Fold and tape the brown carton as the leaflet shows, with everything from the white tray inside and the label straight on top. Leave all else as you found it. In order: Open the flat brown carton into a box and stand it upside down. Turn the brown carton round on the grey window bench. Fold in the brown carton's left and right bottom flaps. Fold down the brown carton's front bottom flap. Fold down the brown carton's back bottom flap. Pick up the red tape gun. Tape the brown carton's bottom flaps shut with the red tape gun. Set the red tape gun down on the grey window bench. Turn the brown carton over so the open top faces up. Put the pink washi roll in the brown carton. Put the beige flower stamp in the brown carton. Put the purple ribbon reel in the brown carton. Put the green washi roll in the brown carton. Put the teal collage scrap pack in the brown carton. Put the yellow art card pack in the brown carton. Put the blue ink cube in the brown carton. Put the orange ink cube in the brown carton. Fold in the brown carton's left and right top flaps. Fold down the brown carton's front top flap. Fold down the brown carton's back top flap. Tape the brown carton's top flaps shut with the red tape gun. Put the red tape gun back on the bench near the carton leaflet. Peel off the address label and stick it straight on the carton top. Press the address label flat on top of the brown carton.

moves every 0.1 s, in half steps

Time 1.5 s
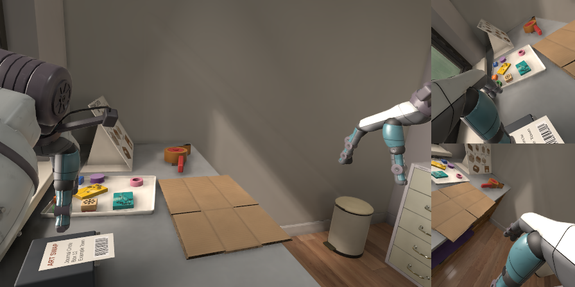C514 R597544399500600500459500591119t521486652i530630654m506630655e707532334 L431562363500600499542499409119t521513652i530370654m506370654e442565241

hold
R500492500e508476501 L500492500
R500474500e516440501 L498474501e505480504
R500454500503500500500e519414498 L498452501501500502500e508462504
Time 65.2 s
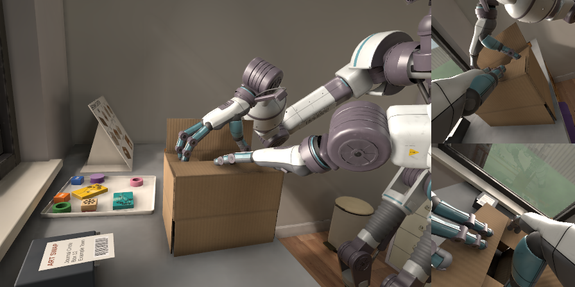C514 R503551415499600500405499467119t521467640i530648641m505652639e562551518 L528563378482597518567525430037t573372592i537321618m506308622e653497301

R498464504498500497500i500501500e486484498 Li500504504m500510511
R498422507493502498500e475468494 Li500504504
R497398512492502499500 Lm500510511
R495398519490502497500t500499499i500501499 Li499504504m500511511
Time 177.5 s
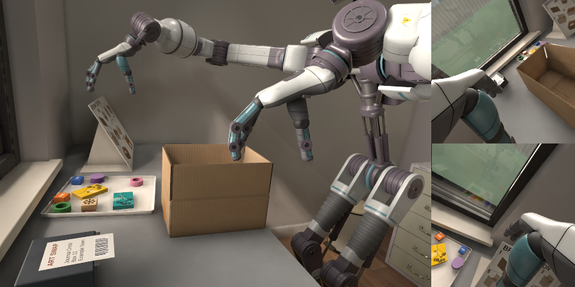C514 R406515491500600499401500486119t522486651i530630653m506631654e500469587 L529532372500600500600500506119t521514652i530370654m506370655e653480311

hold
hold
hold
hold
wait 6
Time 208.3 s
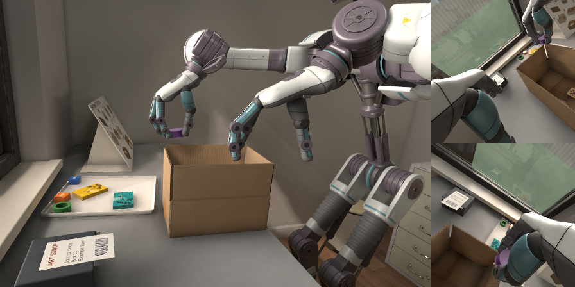C514 R475537430510599503404510474030t522529653i530576654m506584655e487479552 L529532372500600500600500506119t521514652i530370654m506370655e653480311

R603500446500500497500e489502430
R603502446502500496500e490504427
R601500448e493504422
R600500446500502497500t500510498e495502418
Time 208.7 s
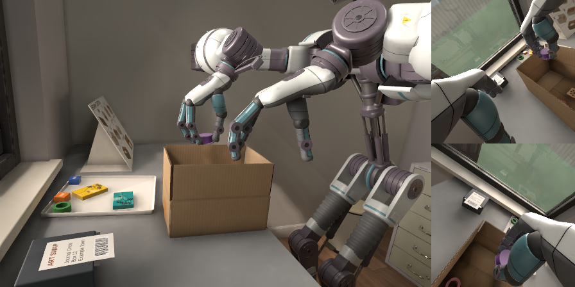C514 R496537419511599503404512474030t522529653i530576654m506584655e485479537 L529532371500600500600500506119t521514652i530370654m506370655e653480311

R596510451t500511498e497508421
R586522457500500497500e501516426
R564540466500500497500e503526442
R545564476t500510498i499495499e506540458
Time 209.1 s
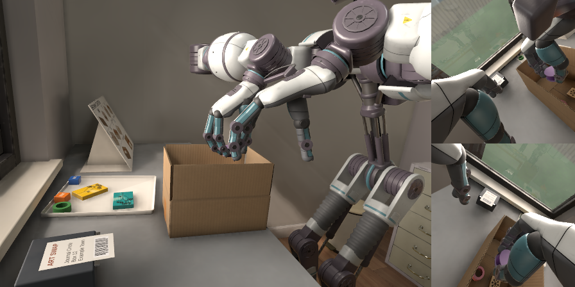C514 R513544411513599503404513475030t522529653i530576654m506584654e486482522 L529532371500600500600500506119t521514652i530370654m506370655e653480311

R523588487t500511498e506552478
R509602495t500508498i500496499m500495498e507558492
R501610502e508562501
R501606502t500510498i500495498e510560503
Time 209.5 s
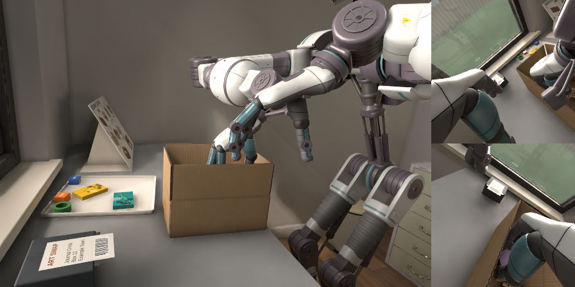C514 R515565410513599504404514475031t522529653i530576655m506584654e487494519 L529532372500600500600500506119t521514652i530370654m506370655e653480311

R500596500t500512498i499495498m500494498e510552503
R500584500i499494498e510546500
R500566500e508536501
R501552502m501494498e506528501
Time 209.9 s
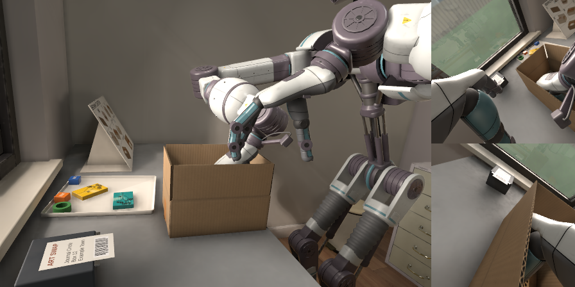C514 R515582410513599503404514475030t522529653i530576654m505584654e489504519 L529532372500600500600500506119t521514652i530370654m506370655e653480311

R500528500
hold
hold
hold
R500498500t500509499i500496499m500495499
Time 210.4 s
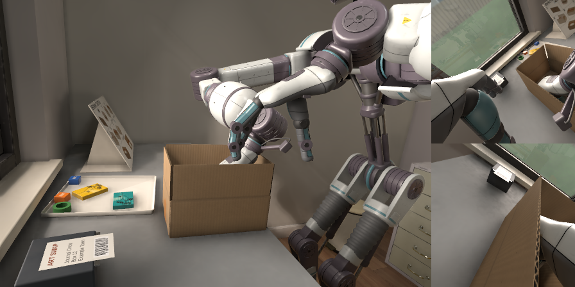C514 R515584410513599503404514475030t522529653i530576654m506584654e490506519 L529532372500600500600500506119t521514652i530370654m506370655e653480311

R500496500t500503500i500499500m500498500
Rt500499500i500501500m500501500
R500496500
R500494500t500499500i500501500
